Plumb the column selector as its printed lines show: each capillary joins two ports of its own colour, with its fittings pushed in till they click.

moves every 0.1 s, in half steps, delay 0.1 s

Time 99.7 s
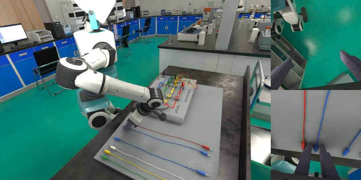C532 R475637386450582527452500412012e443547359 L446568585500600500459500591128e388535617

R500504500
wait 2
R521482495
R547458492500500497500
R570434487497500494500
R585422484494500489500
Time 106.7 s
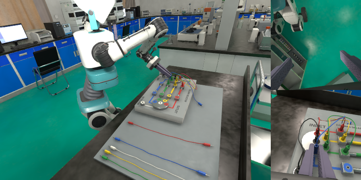C532 R550621486572558462453500412011e525535458 L446568584500600500459500591128e388535616

R499502499500500503510
R500500500500500503500
hold
hold
R500500500500500500500
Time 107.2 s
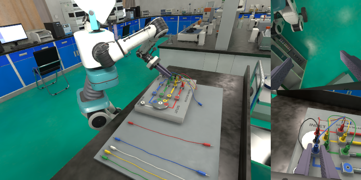C532 R550621486572558462453500412021e525535459 L446568584500600500459500591128e388535616

hold
hold
R483478509
R468452516
R466424515503496503500
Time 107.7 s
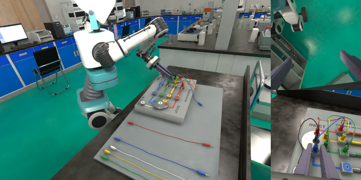C532 R549620487572558462453500412021e525534459 L447568584500600500459500591128e388535616

R476408505503488508500e484430451
R495414482506472520500e488424388
R513432463509456528500e485438325
R523456453509448534500e481476292
R526476450506448534500e472520293
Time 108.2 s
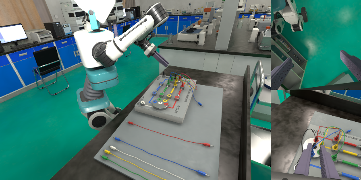C532 R545599485570569479472500404021e521518436 L446568585500600500459500591128e388535617

R530488449502446535500e463552311
R532494444498444537500
R533496443494444535500
R533500443488442536500
R534500441485440536500
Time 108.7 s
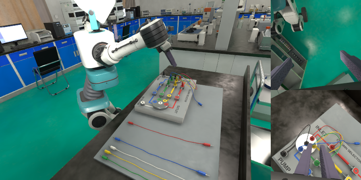C532 R553595471544589511523500403021e511530389 L446568584500600500459500591128e388535617

R536502440479438536500
R534502439475438534500
R536500440471436530500
R537502438469436526500
R534506439465436522500e534478563
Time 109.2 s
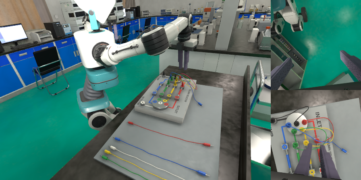C532 R563595454506600506572500431021e514534390 L446568584500600500459500591128e388535616

R534510439462438519500
R536516440459438513500
R534526441458436509500
R532534444458436504500
R532542447459440499500
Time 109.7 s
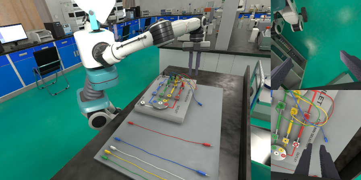C532 R572599438495595471599500483021e522532405 L447568584500600500459500591128e388535616

R532556450463446498500
R529566453470456496500
R523564461484474496500e505536483
R515550473494490497500e504538482
R507526487e503526489
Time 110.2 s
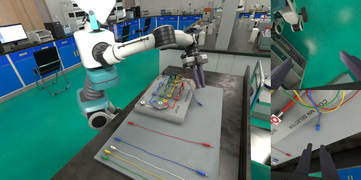C532 R580614425515583446596501527021e524538406 L446568584500600500459500591128e388535616

R503508497
R500500500
hold
R500510500500498500500
R499538499
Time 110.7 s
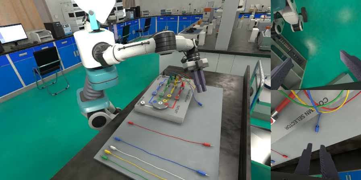C532 R581617423516582445596500528021e524541404 L446568584500600500459500591128e388535616

R497564497500498500500
R499566499
R500554500e507534501
R500538500e504530499
R499530499
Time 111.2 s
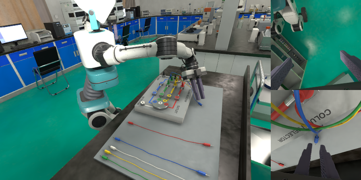C532 R581631423517582446596500529021e526547405 L446568584500600500459500591128e388535616

R500522500500498500500
R500516500
R500514500
R500512500
hold
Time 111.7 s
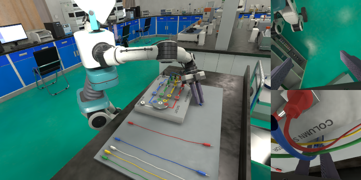C532 R580637423517582446595500530021e527551405 L446568584500600500459500591128e388535616

hold
R500504500500500500479
hold
hold
hold
hold
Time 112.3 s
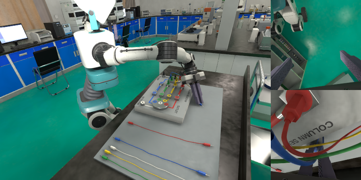C532 R580637423517582445595500530011e527551406 L446568584500600500459500591128e388535616

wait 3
R496474501
R492444506500504500500
R479416519500518500500
R469406529500536500500
R467408535500556500500
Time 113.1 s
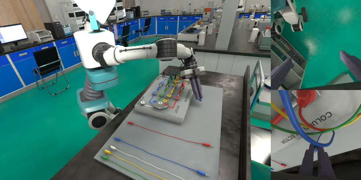C532 R578627425514582445597500525011e526547405 L446568584500600500459500591128e388535616

R465418536499570501500
R463430539499574501500e514474563
R457436542500574500500e507468554
R453444546501574499500e501464545
R450454549507574496500e493462521
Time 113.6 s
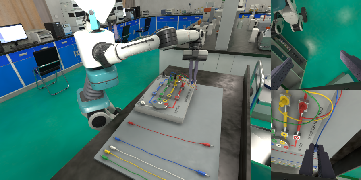C532 R568605435479582447593500463011e529539419 L447568584500600500459500591128e388535616

R453466549518568484500e480462466
R453478546529562473500e464468413
R453488543533556460500
R456494543532552453500
R457496545526550450500e443512392
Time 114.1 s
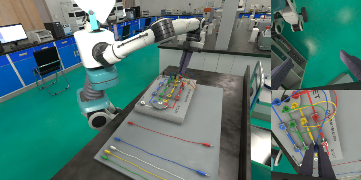C532 R554596449477596485550498414011e518530399 L447568584500600500459500591128e388535616

R458498543522552449500
R458500543517552447500
R458500543512550445500
R458502543505550446500
R460504542500550448500
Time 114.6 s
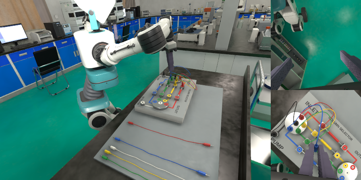C532 R544596459521598501509499400011e509532386 L446568584500600500459500591128e388535616

R463508539495546451500
R464510535491542455500e541430651
R469516532489538456500e540452680
R476530527486534456500
R482542522485530458500
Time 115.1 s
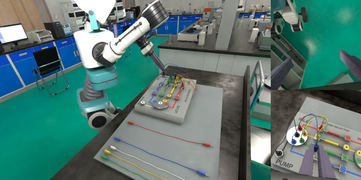C532 R534598469560577479468499405011e517515419 L446568584500600500459500591128e388535616

R490554513488520469500
R500562503493510482500
R506556494497504492500
R504544496
R503526500
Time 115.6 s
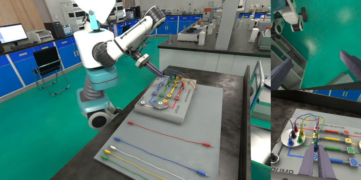C532 R532612472572557461453500412011e521523457 L447568584500600500459500591128e388535616

hold
R500500500
hold
hold
R501506499
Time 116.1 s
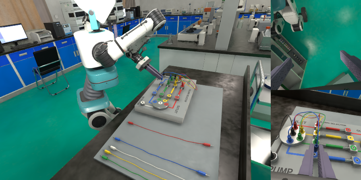C532 R532616472572558462453500412011e522525458 L446568584500600500459500591128e388535616

R501514499
R501514499
R499510499
R497508500
R500510500
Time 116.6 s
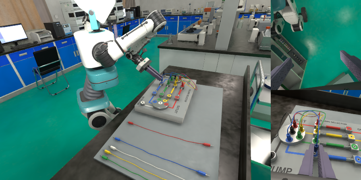C532 R532618471572558462453500412011e522527459 L446568584500600500459500591128e388535616

R501512499
R500514500500502503500e500504506
R499516499
R499518499501500504500
R499522499503500506500
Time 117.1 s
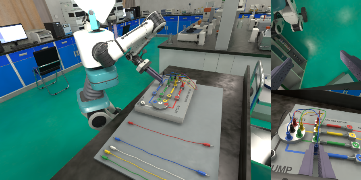C532 R532620472572557461453500412011e522529461 L446568584500600500459500591128e388535617

R499522499503500508500
hold
hold
R499510499501500504500
R499502499500500500510e504504496
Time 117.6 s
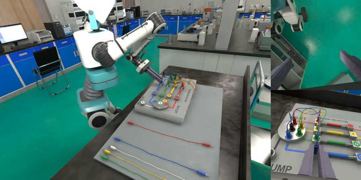C532 R532621472572558462453500412011e523529460 L446568584500600500459500591128e388535617

R500500500e506508494
Re505504491
hold
hold
R500498500
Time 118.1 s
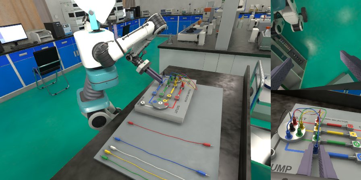C532 R532621471572557462453500412021e523531460 L446568584500600500459500591128e388535616

hold
hold
hold
R486484506e499498501
R471464516e499498501
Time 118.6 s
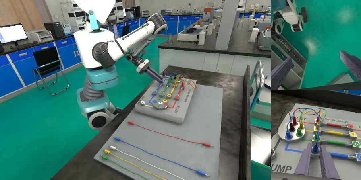C532 R532621472572558461453500412021e523530460 L447568584500600500459500591128e388535616

R462440522e480466509
R462424519e451418516
R466414518e428390508
R473416513e421394493
R485448507e447436491
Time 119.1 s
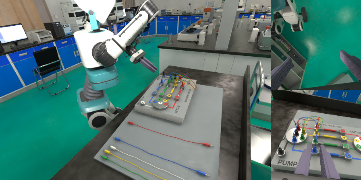C532 R523602477572558462453501412021e514515462 L446568585500600500459500591128e388535616

Re482478496
hold
hold
R500500500 B500500499
B500500494
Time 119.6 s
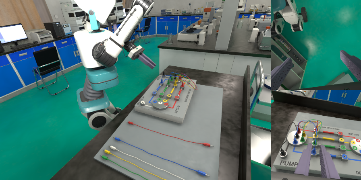C532 R521597477572558462453500412021e507507460 L446568584500600500459500591128e388535616

R500500500 B500500484
B500500471
L501500499 B500500459
R500500497 B500500449
B500500441
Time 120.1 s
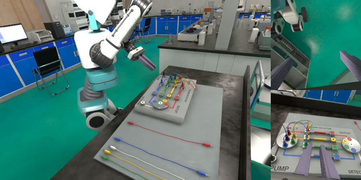C532 R520597467568558454444500417021e505507453 L456568581500600500469500595128e399535619

L501500499 B500500434
B500500428
B500500425
B500500423
B500500423
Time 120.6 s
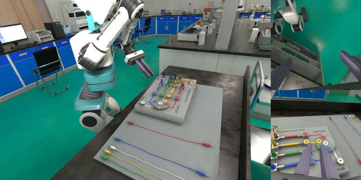C532 R510597438552558437422500437021e491507428 L483568566500600500498500600128e441535618

B500500426
B500500430
B500500436
B500500444
B500500453
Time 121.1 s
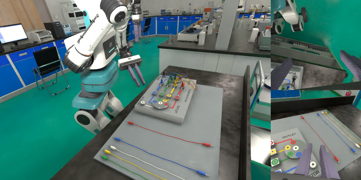C532 R497597418535558426410500457021e477507414 L500568549500600500521500598128e470535611

B500500463
L500500503 B500500474
R501500501 B500500487
hold
hold
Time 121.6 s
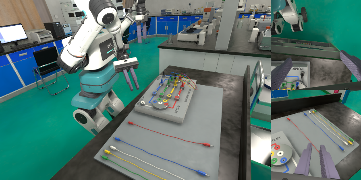C532 R490597411527558423406500467021e467507408 L507568540500600500531500595128e485535603

hold
hold
R504516479513500504500
R509532459527500509500
R519532452544500515500e430508363
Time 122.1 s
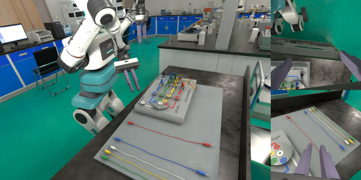C532 R490600408526563427406500467021e467507404 L507568541500600500531500595128e485535604

R530524457556500520500e402522345
R533518460563498521500e394552348
R530520460564496523500
R518520467560486524500
R502518477557472524500
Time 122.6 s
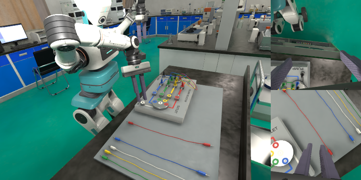C532 R498606396510595472406500465021e443518366 L506568540500600500531500595128e485535604

R486516489553462526500
R473516496549456527500
R462518502543456530500
R455516506542456535500
R452516507537454539500
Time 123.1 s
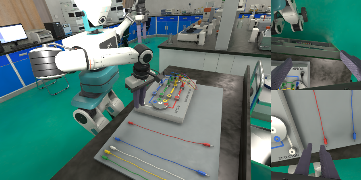C532 R491611394484597518425500434021e433535353 L506568540500600500531500595128e485535604

R455518504533454538500
R460524495523462531500
R466528486513472521500
R479520488506486511500
hold
